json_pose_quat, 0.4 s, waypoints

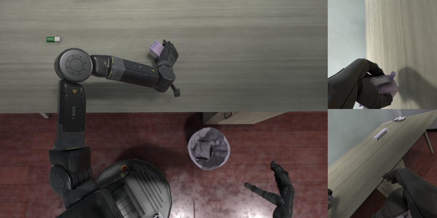R 558 -91 1008, -9 86 -50, 99 1 -17, 96, tips 15 -12 123, 21 106 124, 4 106 125, -13 107 122, -28 104 102. L 550 492 826, -12 66 -74, -98 -21 -3, 40, tips 16 -18 124, 21 -73 125, 4 -73 125, -13 -72 121, -28 -89 109. Camera 328 126 1782, 11 16 -98, 84 -54 0
{"right": {"position": [0.558, -0.091, 1.008], "rotation": [0.402, -0.639, -0.585, -0.295], "gripper": 0.096, "thumb": [0.015, -0.012, 0.123], "index": [0.021, 0.106, 0.124], "middle": [0.004, 0.106, 0.125], "ring": [-0.013, 0.107, 0.122], "little": [-0.028, 0.104, 0.102]}, "left": {"position": [0.550, 0.492, 0.826], "rotation": [0.236, -0.729, 0.582, 0.271], "gripper": 0.040, "thumb": [0.016, -0.018, 0.124], "index": [0.021, -0.073, 0.125], "middle": [0.004, -0.073, 0.125], "ring": [-0.013, -0.072, 0.121], "little": [-0.028, -0.089, 0.109]}}

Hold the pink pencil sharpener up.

{"right": {"position": [0.559, -0.090, 1.007], "rotation": [0.402, -0.639, -0.586, -0.296], "thumb": [0.015, -0.010, 0.124], "index": [0.021, 0.104, 0.125], "middle": [0.004, 0.103, 0.125], "ring": [-0.013, 0.104, 0.122], "little": [-0.028, 0.102, 0.103]}, "left": {"position": [0.533, 0.447, 0.833], "rotation": [0.305, -0.576, 0.725, 0.221], "gripper": 0.025, "thumb": [0.015, -0.051, 0.114], "index": [0.021, -0.055, 0.120], "middle": [0.004, -0.064, 0.122], "ring": [-0.012, -0.068, 0.121], "little": [-0.027, -0.089, 0.110]}}
